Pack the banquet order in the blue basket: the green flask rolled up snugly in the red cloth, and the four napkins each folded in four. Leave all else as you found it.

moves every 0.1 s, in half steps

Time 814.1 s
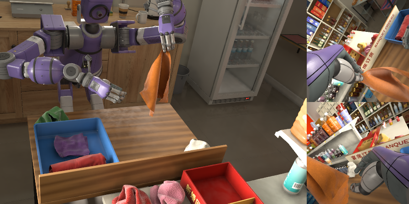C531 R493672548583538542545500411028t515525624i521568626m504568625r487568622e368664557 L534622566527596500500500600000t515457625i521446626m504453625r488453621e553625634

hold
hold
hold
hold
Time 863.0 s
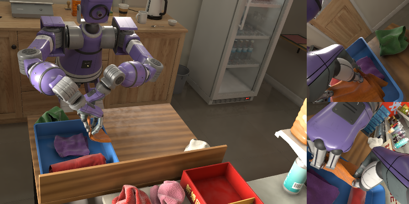C531 R468695506503600494593499537000t514535625i519550625m505549625r487547621e397652550 L459698529504599491593500537000t514460626i521446627m504447627r487451623e525665597

R465516485498500496500 L465516488
R465518485 L467516490500498497500e473492485
R469520487500500497500 L469518489501500496500e474494488
R472520486500500494500 L474518491501500496500
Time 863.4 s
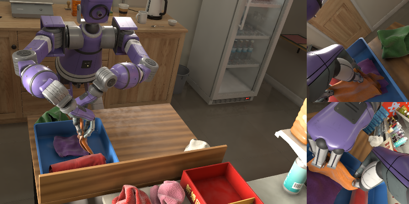C531 R461699503505600494593497537000t514535625i519550625m505549625r487547621e391655550 L453701527506599492593497537000t514460626i521446627m504447627r487451623e518664594

R474520488500500494500 L475520492501500496500
R472524486500500494500 L475524492502500494500
R474526488502500494500 L475526492501500493500
R475528489502500494500 L477526493501500493500
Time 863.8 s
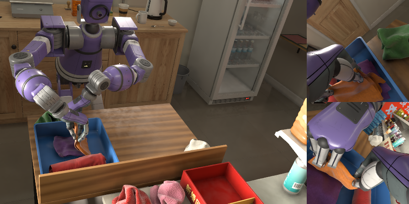C531 R456703501510599495593493537000t514535625i519550625m505549625r487547621e388658551 L448706525510599493593493537000t514460626i521446627m504447627r487451623e512665592

R479526490502500494500 L478524494502498494500
R481524491502500494500 L483522496502498494500
R481524491502500494500 L483522496502500494500e477490493
R482522490501500496500 L483522496502500494500e477488493
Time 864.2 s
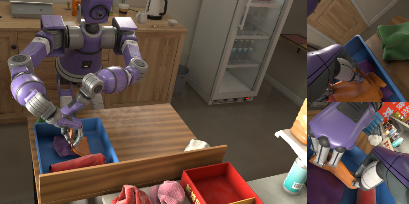C531 R452708500514599497592489537000t514535625i519550625m505549625r487547621e387661551 L445710523514599495592489537000t514460626i521446627m504447627r487451623e506664590

R484522491501500496500 L485520495501500493500e478490494
R488522492501500496500 L487518497e478500494
R487522494501500493500 L487516497501500496500e477502496
R487520494 L487518497502500494500e474502496
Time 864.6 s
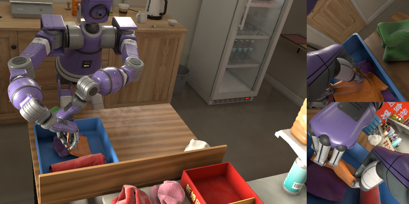C531 R449712498517598498592485537000t514535625i519550625m505549625r487547621e387664551 L442713522517598496592485537000t514460626i521446627m504447627r487451623e502663589

R487520494501500496500 L489518498502500494500e477500496
R490520494501500496500 L489516498501500496500
R490520494501500496500 L490516496501500496500
R490518494 L490516496
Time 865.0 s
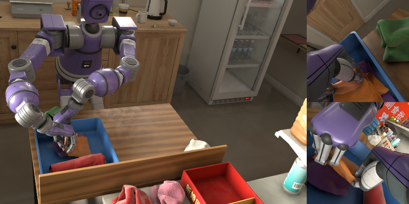C531 R447715497520598499591481537000t514535625i519550625m505549625r487547621e387666552 L440717521520598497591482537000t514460626i521446627m504447627r486450623e497664588

R491518495501500498500 L490514499501500496500
R491518495501500498500 L490512499
R493516496500500497500 L493512499500500497500
R495510496500500497500 L494508500500500497500
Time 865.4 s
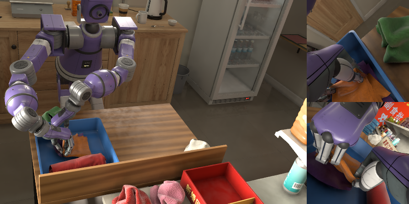C531 R445719497522598500591480537000t514535625i519550625m505549625r487547621e388668552 L439719521522597498591480536000t514460626i521446627m504447627r486450623e493664588

hold
L499502502
hold
hold
R497502497499500502500 L496500502
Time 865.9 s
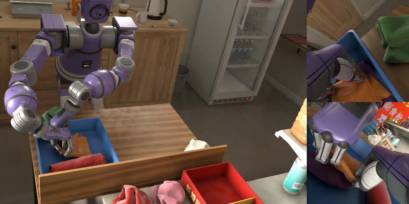C531 R445719497523597500591479537000t514535625i519550625m505549625r487547621e389668552 L438720521523597498591479536000t514460626i521446627m504446627r486450623e492664588

R494500498499500504500 L492498501499500502500
R493500496498500506500 L490498499
R494498498496500505500 L490498499r502505497
R493500496496500505500 L490500499499498502500
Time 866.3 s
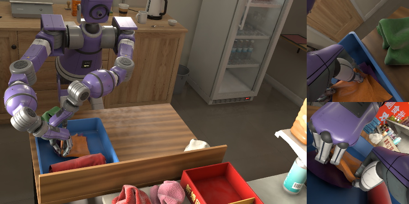C531 R444719496520598499591482537000t514535625i519550625m505549625r487547621e388668552 L437719520522597498591480536000t514460626i521446627m504446627r487450623e491664588

R491500498498500506500 L487500499
R493500496498500506500 L487500499497500503500
R493500496498500506500 L489500498497500503500
R493502496498500506500 L491500498499500504500
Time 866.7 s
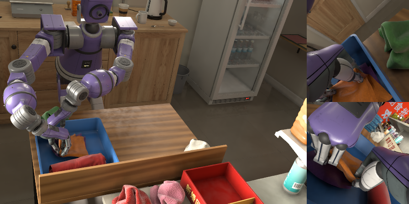C531 R442718496516599497592486537000t514535625i519550625m505549625r487547621e387667552 L434719520520598497591482537000t514460626i521446627m504447627r488451622e490665588

R494502498498500506500 L490500499499500504500
R494502498498500506500 L490500499497500503500
R494502498498500506500 L489500498497500503500
hold
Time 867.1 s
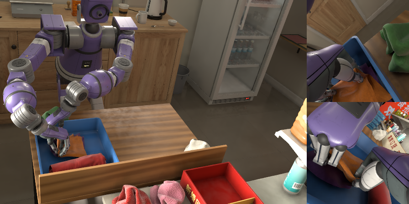C531 R440719496512599496592490537000t514535625i519550625m505549625r487547621e386666552 L433719519517598496592485537000t514460626i521446627m504447627r488451622e489665588

L497502500499500502500
Lr500503498
hold
R501500498499500502500 L499500502
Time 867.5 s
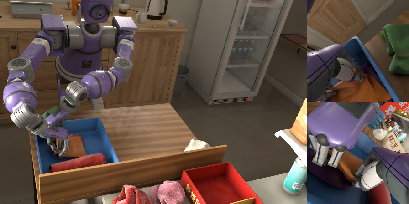C531 R440719496512599496592491537000t514535625i519550625m505549625r487547621e386666552 L432719519517599496592486537000t514460626i521446627m504447627r487451622e489665588

R501496498 L502496501499500502500
R503492500497500503500 L503492503497500503500
R504490501 L506490502498500506500
R506488500497500503500e497486497 L506490502498500506500
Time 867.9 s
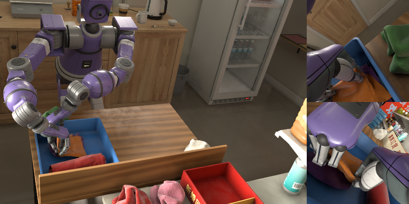C531 R441717496510599495592493537000t514535625i519550625m505549625r487547621e386665552 L433718519514599495592489537000t514460626i521446627m504447627r487451622e492666588

R506488500 L506490502498500506500e524498503
R504490501497500503500 L506492502498500506500e524494503
R502494501 L503494503e516496503
L502500501499500502500e509500502
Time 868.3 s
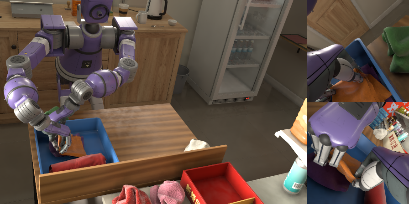C531 R441715496508599494593495537000t514535625i519550625m505549625r487547621e385663552 L434716519511599493592493537000t514460626i521446627m504447627r487451622e496665588

Le504498501
R501502498
hold
Lt503475491
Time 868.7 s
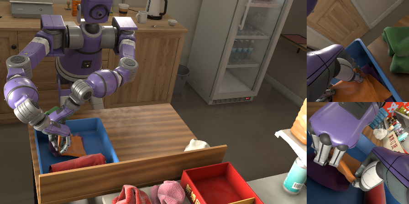C531 R441715496508599494593495537000t514535625i519550625m505549625r487547621e385663552 L434716519510599493593493537000t514460626i521446627m504447627r487451622e496665588

L500500503t502484494i500509496m500503497r501498500
L503500503t502500498i500497499m500494498r500489500
L506500502t501512498i500486500m500488499r500486500
L507502504t501514499i500486500m500489500r501489499
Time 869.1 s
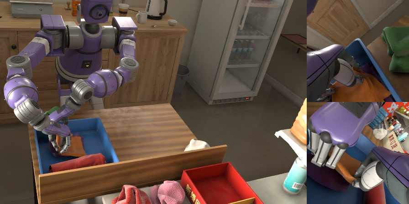C531 R441715496508599493593495537000t514535625i519550625m505549625r487547621e385663552 L434716520510599493593493537012t515465624i521438626m504438625r487439622e497665588

L507502504t500513499i500490499m500492500r501491500
L507502504t500505500i500498499m500497500r500495500
L506500502
L506500502i500501500m500501500
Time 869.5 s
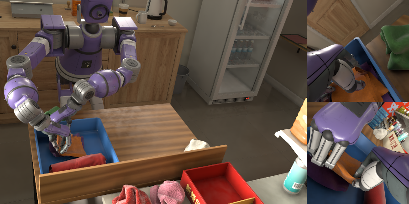C531 R441715496508599493593495537000t514535625i519550625m505549625r487547621e385663552 L436716521510599493593493537025t515473624i521433625m504433625r487433622e499665589

hold
L503500500
hold
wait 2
L503504500496500507500
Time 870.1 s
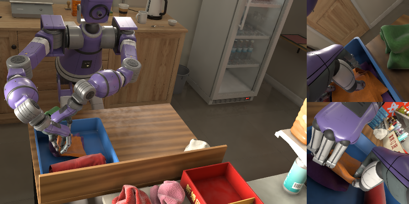C531 R441715496508599494593495537000t514535625i519550625m505549625r487547621e385663552 L436716521510599493593493537024t515473624i521434625m504434625r487433622e499665589

L503510500494500516500
L506512500493500520500e536524513
L504512498491500519500e535514512
L503508500494500513500e524502505
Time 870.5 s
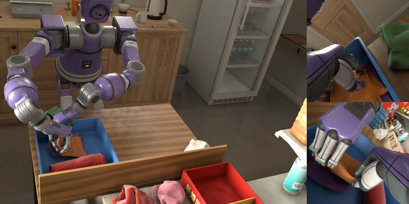C531 R441715496508599494593495537000t514535625i519550625m505549625r487547621e385663552 L437718520498599488593506537024t515473624i521434625m504434625r487433622e506669591

Le510502504
hold
hold
hold
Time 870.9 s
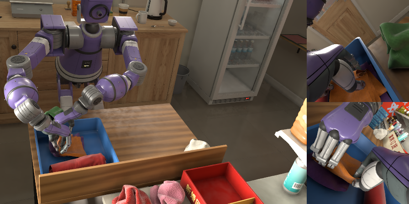C531 R441715496508599494593495537000t514535625i519550625m505549625r487547621e385662552 L437718520496599487592509537024t515473624i521434625m504434625r487433622e507669591

hold
L498500499t500497500i500502500m500502500r500503500
Lt500495500i500504500m500505500r500505500
L496500499t500495500i500505500r500505500
L494500498t500496500i500505500m500505500r500505500
